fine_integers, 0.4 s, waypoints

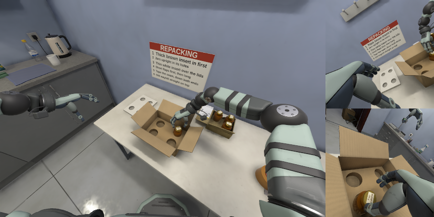R 506 -77 122, -19 2 -98, 1 100 1, 52, tips 13 7 105, 20 71 105, 5 71 106, -8 34 55. L 450 338 300, 10 -42 -90, -91 33 -25, 81, tips 13 10 103, 18 -89 104, 3 -89 105, -11 -90 102. Base. Head 2 46. Camera 135 4 648, 69 3 -72, 4 -100 0
50553,-7743,12221,-157,-29469,-234,5150,1260,727,10452,1980,7138,10542,489,7136,10571,-837,3363,5538,44958,33806,29979,16277,-24333,6202,8060,1260,1028,10332,1775,-8899,10427,336,-8947,10526,-1057,-9014,10208,0,0,0,388,8020

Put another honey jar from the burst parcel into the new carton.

51306,-12413,18279,-2411,-29309,-405,5245,1270,661,10451,1977,7179,10540,485,7181,10572,-839,3370,5502,44934,33865,29977,16280,-24337,6195,8060,1259,1026,10332,1776,-8897,10428,336,-8946,10526,-1057,-9014,10208,-4,9,-3,404,8031
